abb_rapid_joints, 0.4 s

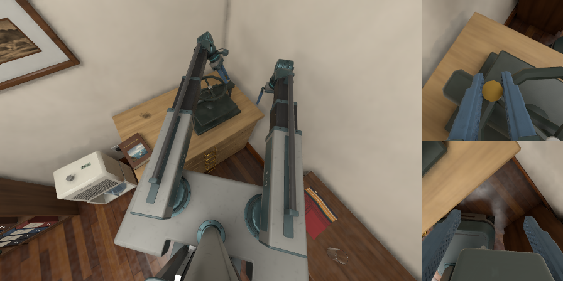R joints 1 103 108 0 -90 -1, 663 -178 927, 0 0 -100, 0 -100 0, 80. L joints 3 149 181 34 -97 79, 759 75 970, -10 -56 -82, -98 18 0, 22. Torso joints 678. Camera 25 13 1607, 43 10 -90, 21 -98 0
T_ROB_R: MoveAbsJ [0.7,103.0,108.1,0.0,-90.0,-0.7], vmax, fine, tool0;
T_ROB_R: g_MoveTo 80.0;
T_ROB_L: MoveAbsJ [3.1,149.0,181.1,34.3,-97.2,78.9], vmax, fine, tool0;
T_ROB_L: g_MoveTo 21.9;
Set_torso [677.6];

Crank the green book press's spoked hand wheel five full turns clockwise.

T_ROB_R: MoveAbsJ [0.7,102.8,107.9,0.0,-90.0,-0.7], vmax, fine, tool0;
T_ROB_L: MoveAbsJ [4.0,97.9,129.0,34.4,-97.6,78.3], vmax, fine, tool0;
T_ROB_L: g_MoveTo 16.8;
